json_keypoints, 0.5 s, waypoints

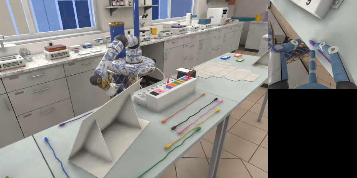R 322 -357 34, 0 71 -70, 0 -70 -71, 33, tips 0 -43 147, 13 7 146, -13 8 147. Base. Camera 1217 -991 593, -69 58 -42, 66 75 -4
{"arm": {"points": [322.2, -442.7, 118.1, 321.9, -338.7, 52.6, 321.9, -375.9, 14.9], "thumb": [0.0, -43.3, 146.7], "index": [13.3, 7.5, 146.3], "middle": [-12.8, 7.7, 146.8]}, "base": [0.0, 0.0, 0.000]}

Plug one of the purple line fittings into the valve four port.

{"arm": {"points": [324.7, -375.4, 156.0, 324.8, -325.8, 43.5, 324.5, -378.0, 33.1], "thumb": [0.0, -43.5, 146.7], "index": [12.6, 7.3, 146.4], "middle": [-12.9, 7.8, 146.7]}, "base": [0.0, 0.1, 0.000]}
